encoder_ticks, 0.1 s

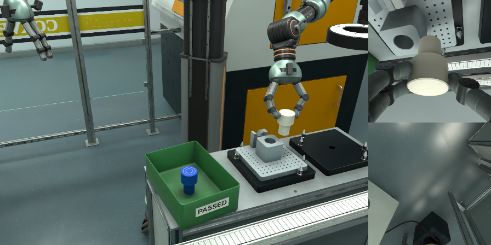R joints 53 0 55 0 -108 -90, 656 -237 313, 0 0 -100, 0 100 0, 126, tips 0 -75 146, 12 74 147, -12 74 147. L joints -22 48 109 19 -57 -39, 438 477 166, 49 24 -84, -46 89 -2, 36, tips 0 26 145, 12 -26 146, -12 -27 146. Torso joints 945. Camera 1336 587 602, -79 -38 -48, -43 90 0
2655,2048,2675,2047,814,1024,126,0,-75,146,12,74,147,-12,74,147,1797,2591,3287,2267,1395,1605,36,0,26,145,12,-26,146,-12,-27,146,945

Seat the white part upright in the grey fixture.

2654,2048,2676,2047,814,1024,126,0,-75,146,12,74,147,-12,74,147,1853,2537,3259,2295,1396,1473,21,0,1,136,12,-7,140,-12,-5,139,945
